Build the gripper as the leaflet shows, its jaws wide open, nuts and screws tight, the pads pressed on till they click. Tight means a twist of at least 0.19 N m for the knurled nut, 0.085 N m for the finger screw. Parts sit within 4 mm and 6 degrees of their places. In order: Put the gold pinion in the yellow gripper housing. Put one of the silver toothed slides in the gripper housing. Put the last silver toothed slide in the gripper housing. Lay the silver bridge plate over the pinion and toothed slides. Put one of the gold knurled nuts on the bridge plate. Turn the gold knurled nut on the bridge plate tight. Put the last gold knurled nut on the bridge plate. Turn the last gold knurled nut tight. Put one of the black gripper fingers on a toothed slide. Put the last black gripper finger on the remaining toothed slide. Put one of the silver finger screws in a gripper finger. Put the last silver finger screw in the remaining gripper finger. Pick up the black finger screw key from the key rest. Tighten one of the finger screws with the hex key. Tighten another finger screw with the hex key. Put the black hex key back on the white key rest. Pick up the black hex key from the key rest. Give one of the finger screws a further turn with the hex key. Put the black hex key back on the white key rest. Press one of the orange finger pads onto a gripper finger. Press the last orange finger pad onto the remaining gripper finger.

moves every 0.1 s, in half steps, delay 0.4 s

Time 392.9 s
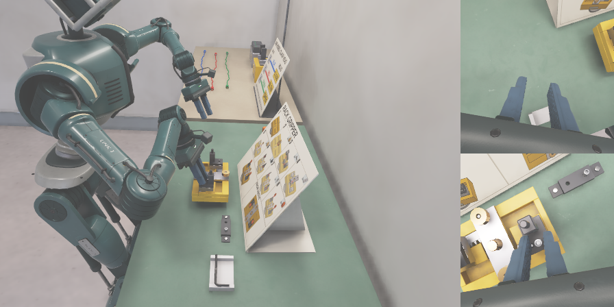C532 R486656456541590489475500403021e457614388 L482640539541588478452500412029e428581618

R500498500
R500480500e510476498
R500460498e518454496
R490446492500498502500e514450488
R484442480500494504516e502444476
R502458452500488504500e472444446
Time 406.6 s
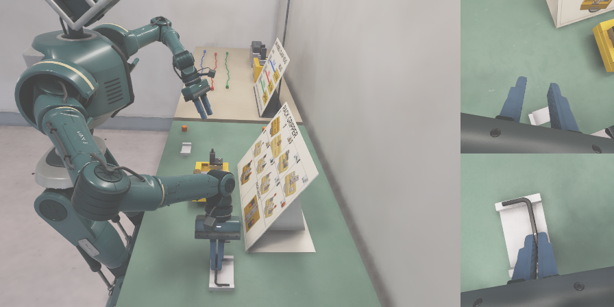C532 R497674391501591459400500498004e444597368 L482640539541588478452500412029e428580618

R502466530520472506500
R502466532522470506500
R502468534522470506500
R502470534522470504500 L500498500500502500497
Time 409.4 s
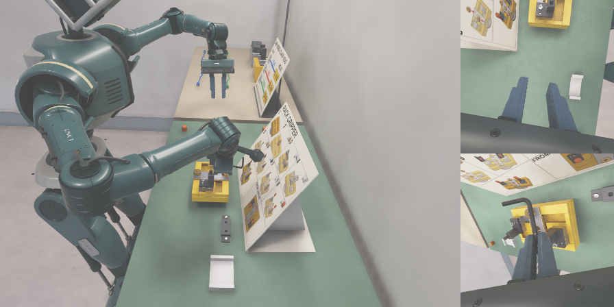C532 R501635448505578563499563422004e441594366 L492616529505594466401510514026e445570607

R504484544520482476500 L516484484494536498500
R502484544520484476500 L518484482494536498500
R502486544520484474500 L518484482494534498500
R504486544520484474500 L516486482492534498500
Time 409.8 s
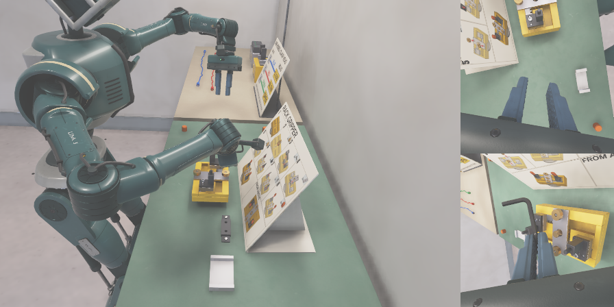C532 R502631460506565576525573436004e444599369 L496611525495593463410512543026e452569601

R504486546522486474500 L518486482492534496500
R504488546522488472500 L518488480492534496500
R504488544520488472500 L518488478490534498500
R504486544520488472500 L518488480488534498500
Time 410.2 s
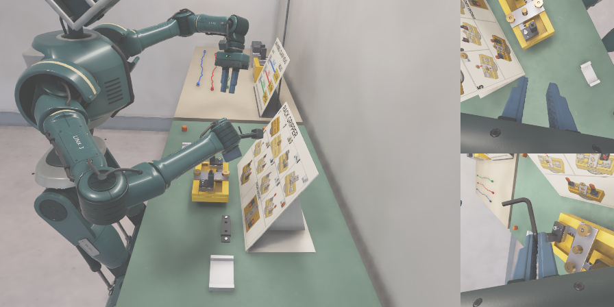C532 R503627470506552585548574452004e446604372 L500608521487591461425516564026e458570595

R502488544520490470500 L518490480488534496500e520500468
R502490544520492470500 L518492478488534496500
R504490542522494470500 L518494478488534496500
R504490542522494470500 L518496478488532496500
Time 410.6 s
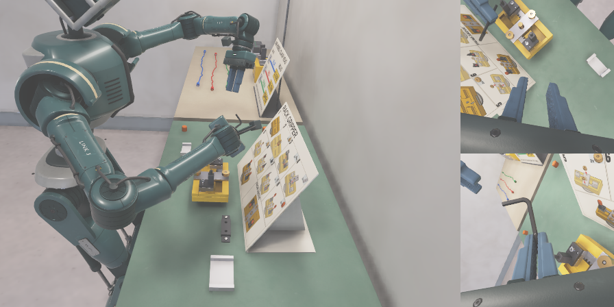C532 R504625479507538592564569467004e448610376 L504605517479589459443523579026e462571590

R504492542520496470500 L516500476486530496500
R504492540518498472500 L514502476486530496500
R502494532516498478500 L510506482488524496500
R502496522512498484500 L504506488492516496500
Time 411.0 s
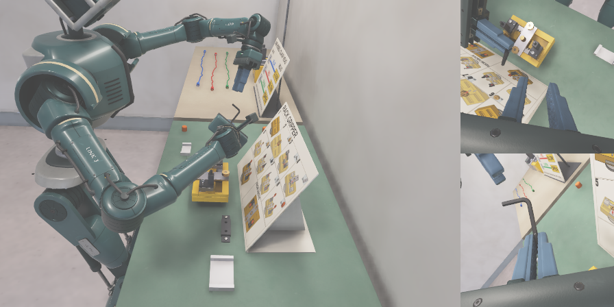C532 R504623489507522597581556482004e449619382 L508603513471586458466532588026e467572582

R500498512 L502504494496508498500
hold
hold
hold
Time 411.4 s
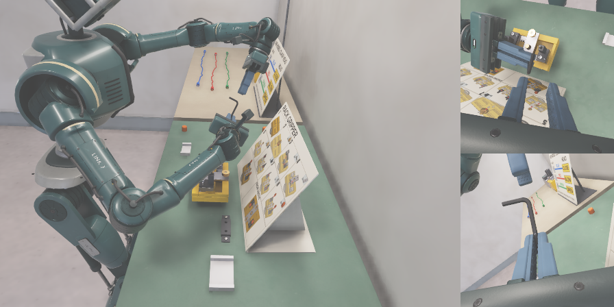C532 R505621497507508599591540491004e449628390 L511603508464582456487542590026e471574574

L492506490
L486514482
L484522480
L484528482500498502500
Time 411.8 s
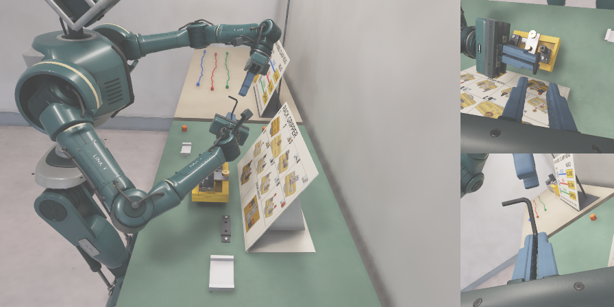C532 R505621499507505600593537492004e449630392 L511604507464582456490544589026e471574573

L486530484
L488526486
L492514492
hold
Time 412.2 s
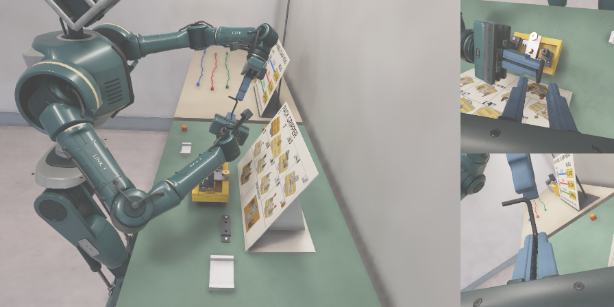C532 R505621499507505600593537492004e449630392 L508607504464582456490544589026e471576574

hold
L500500500500500500474
hold
hold
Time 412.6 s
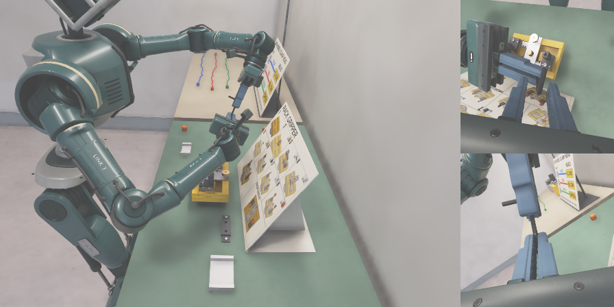C532 R505621499507505600593537492004e449630392 L506612501463582456489543589026e471579575

hold
hold
hold
hold
hold
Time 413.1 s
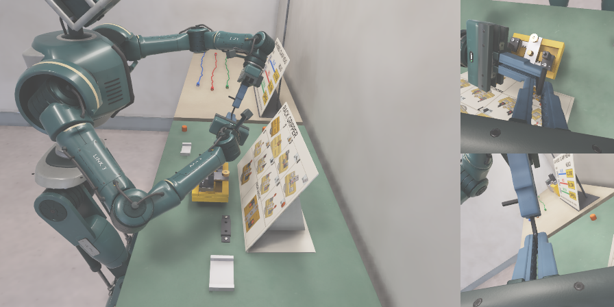C532 R505621499507505600593537492004e449630392 L506612501463582456489543589008e471579575

R500500500500500498520
hold
R500500500500500500500
hold
hold
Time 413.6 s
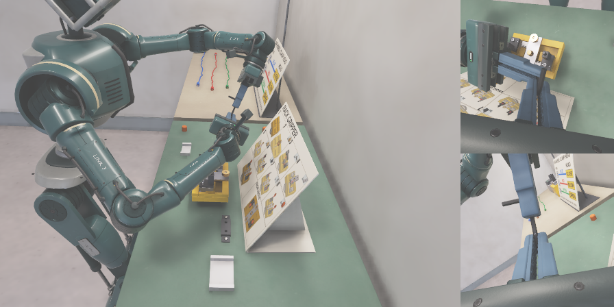C532 R505621499507505600593537492010e449630392 L506612501463582456489543589004e471579575

hold
R500500490
R498500472
R492498448
R487498426e462486450
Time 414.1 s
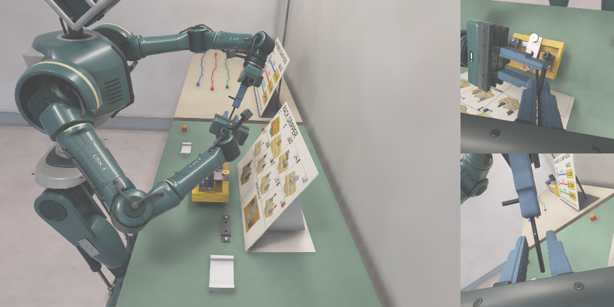C532 R505621499507505600593537492024e449630392 L506612501463582456489543589004e471579575

R483500410 L498498498504498500500
R481500406 L496496494508492500500
R481500406 L490496488514486500500
R479500406 L486502484518480500500
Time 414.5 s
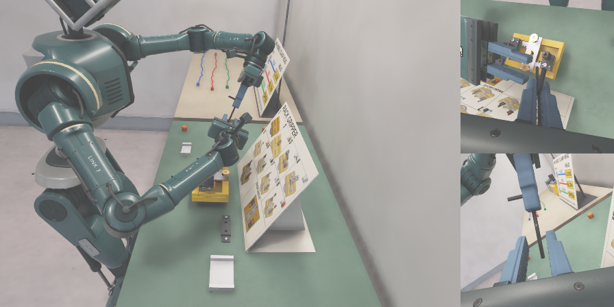C532 R503621488507505600593537492024e444628385 L506612501463582456489544589004e471579575

R477500404 L482508480522476500500e500474492
R477500404 L482512480522474500500
R479500404 L482516480522472498500
R481502404 L484520482522472496500
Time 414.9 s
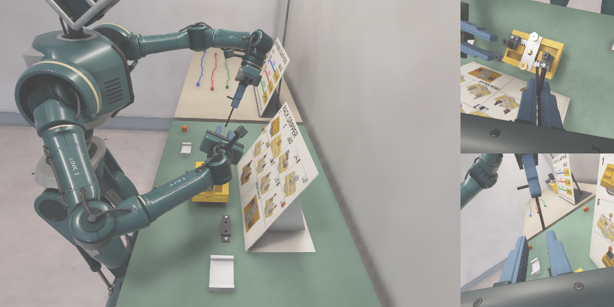C532 R499621470507505600593537491024e435626376 L505611499466585460482536591004e471577574

R479502406 L486522484520472496500
R479500408 L486524484520472496500
R483500420e470460478 L488526486520472496500
R486502438502500500500 L490528488518470494500
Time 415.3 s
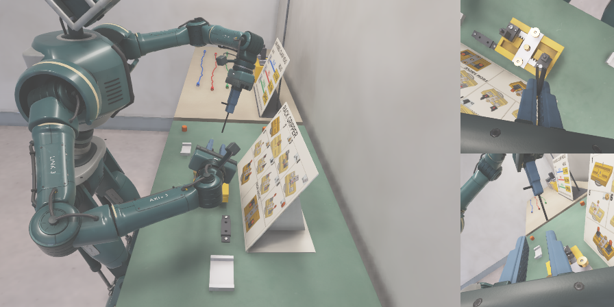C532 R494621448507506600593537491024e422619366 L501615495474591469463520591004e471572572

R492502462 L490528490518470494500
L490530492518470494500
R500500498 L494530492516470492500
L494530492516470490500
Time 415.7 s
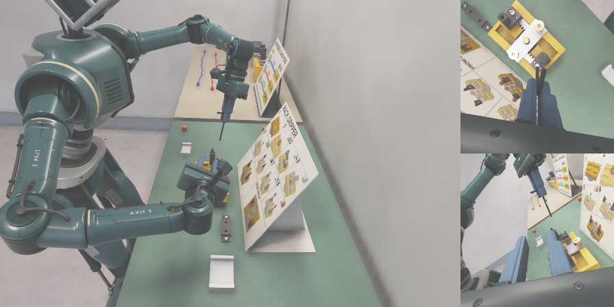C532 R490621429507505600593537492024e414611360 L498620491482596479444508582004e472569569

L494530494516470490500e502484472
L496532496514472490500e502486472
L498526498512476492500e502492478
L498520500508480494500e502494482
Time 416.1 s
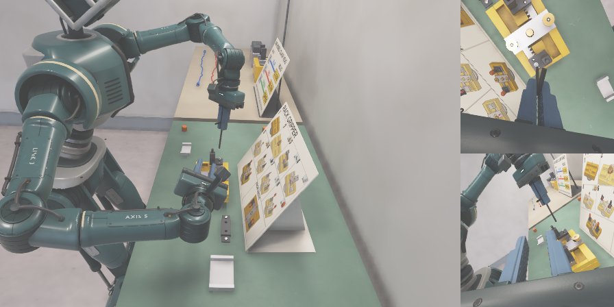C532 R489621426507505600593537492024e412609359 L496627489491599489426501568004e473566565

L498514500504466494500
L500506500502434496500
L500500500500412498500
L500498500498406500500
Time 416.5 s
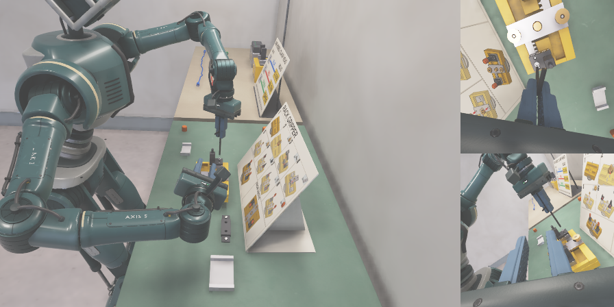C532 R489621426507505600593537492024e412609359 L495634488499600499413500550004e473563558

L498498500498406500500e494482494
L498500500500406498500
L498500500500406498500
L500500500498406498500
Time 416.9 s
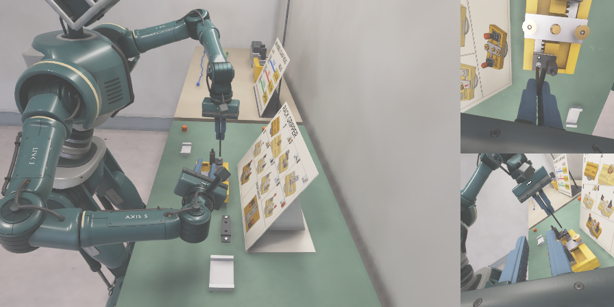C532 R489621426507505600593537492024e412609359 L495635488500600500400500493004e473561557

L500498500498406498500
L500500500500406498500e492476486
L500500498500404498500
L500498498498404498500
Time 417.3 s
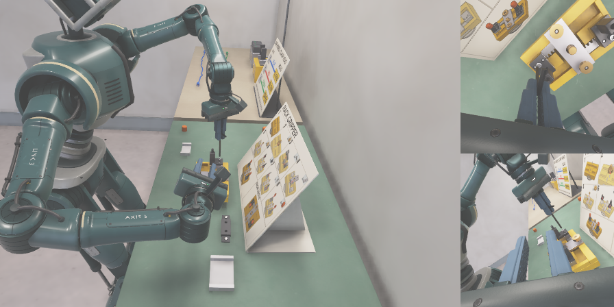C532 R489621426507505600593537492024e412609359 L494635488500600500424500435004e472558556

L500498500498406498500
L500500500498406500500
L500500498500406498500e490476480
L500500498500406498500
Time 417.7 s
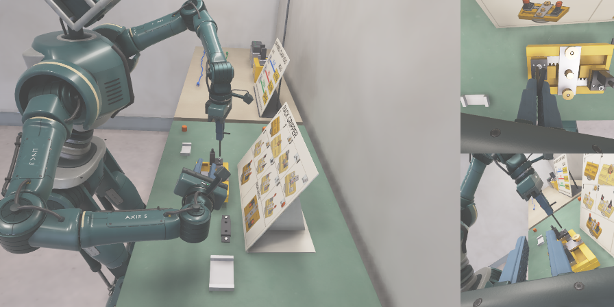C532 R489621426507505600593537492024e412609359 L494635488500600500486500401004e470553553

L502498500498426498500
L502500500498464500500
L500500500
hold
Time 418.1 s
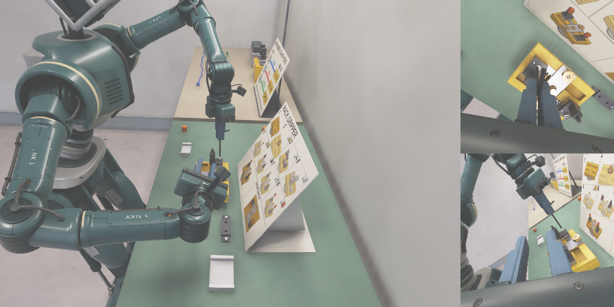C532 R489621426507505600593537492024e412609359 L494635487500600500562500422004e468547549

hold
L500504500500502500500
L500506500
L500508500
L500508500
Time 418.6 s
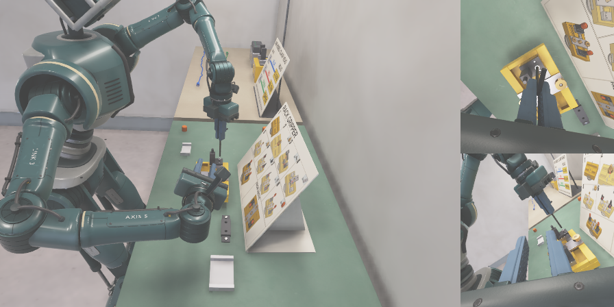C532 R489621426507505600593537492024e412609359 L494635487500600500574500433004e467547549

L500506500
hold
hold
L500502500502544500500
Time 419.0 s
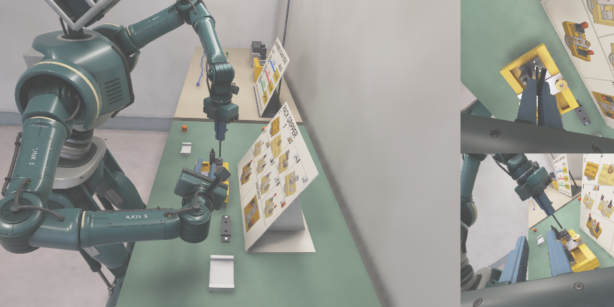C532 R489621426507505600593537492024e412609359 L494636487500600500573500432004e468547549

L498502500502586502500
L500502500500600502500
L500502500500600502500
L500502500502600502500e508518510
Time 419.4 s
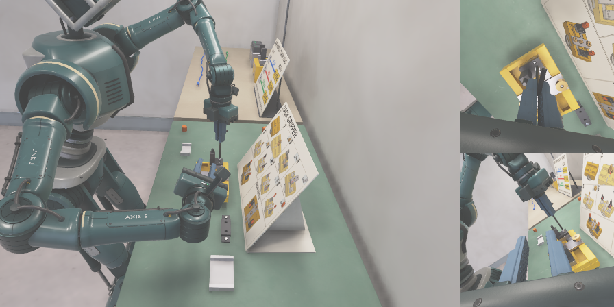C532 R489621426507505600593537492024e412609359 L494637487500600500573500432004e468548549

L500502500502602502500
L500502500502602502500
L498502500500600502500
L500504500500600502500
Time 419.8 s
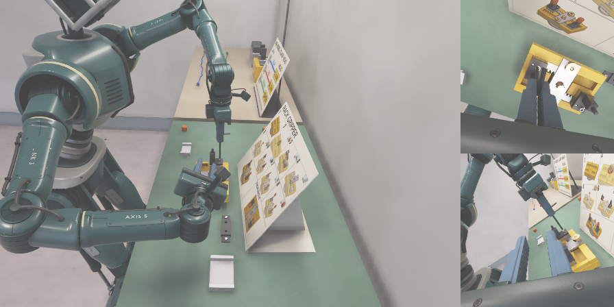C532 R489621426507505600593537492024e412609359 L494637488500600500512500401004e470553552

L500504500502600502500
L500504500502600502500
L500504500500600504500e504516506
L498504502500600504500
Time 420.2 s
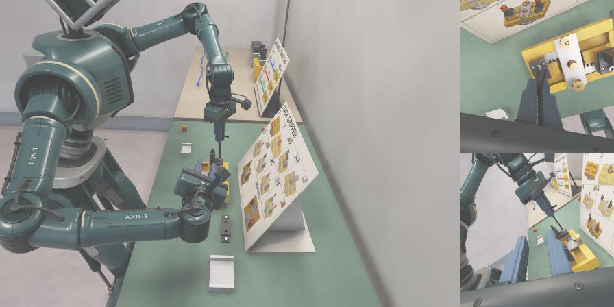C532 R489621426507505600593537492024e412609359 L494637488500600500432500427004e472558555

L498504500502600502500
L498504500502602502500
L500502502502602502500
L500502502502600502500
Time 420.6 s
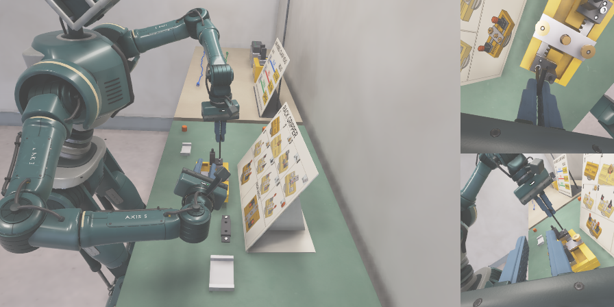C532 R489621426507505600593537492024e412609359 L495636488500600500400500495004e473562557

L498502500502600502500
L498502500502600502500e502508498
L500502500502600502500
L500502500504602502500
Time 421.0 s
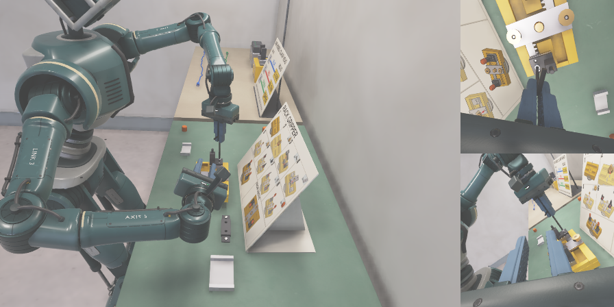C532 R489621426507505600593537492024e412609359 L494637488501600499419501559004e474565558

L500502500502602502500
L498502500502600504500
L498502500502600502500
L498502500502600502500
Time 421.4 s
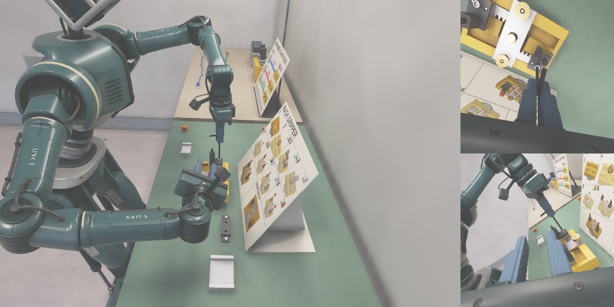C532 R489621426507505600593537492024e412609359 L494637488501600499482501598004e474567558

L498500502502594502500e502506498
L500492502502558502500
L500486502502512502500
L500486500500458500500
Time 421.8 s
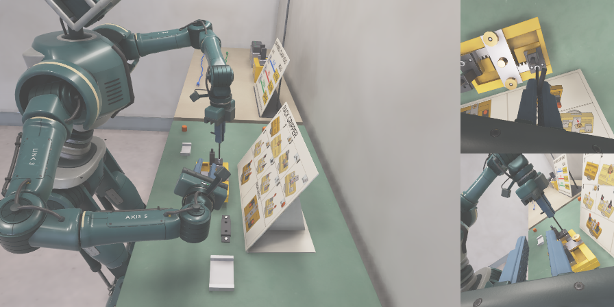C532 R489621426507505600593537492024e412609359 L494637487501600500556500583004e475571559

L500494498500414498500
L500500500500396498500e498486496
L500502500498394498500
L500500500498394498500
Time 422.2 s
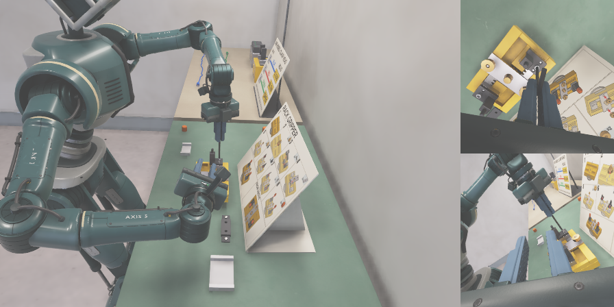C532 R489621426507505600593537492024e412609359 L494636488500600500585500552004e475571559

L500500502498394498500e496482498
L502500500498394498500
L500498500498394498500
L500498500498392498500
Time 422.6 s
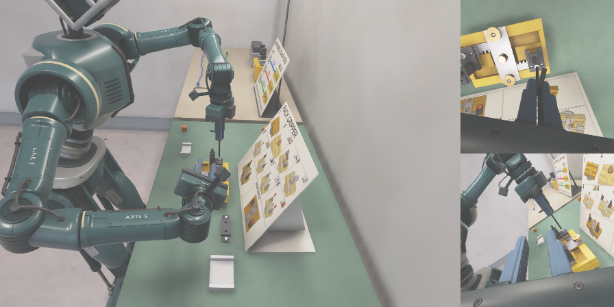C532 R489621426507505600593537492024e412609359 L494635488500600500530500596004e474568558

L500500500500392498500
L500500500500394498500e496480492
L500500500498394498500
L500500500498394498500
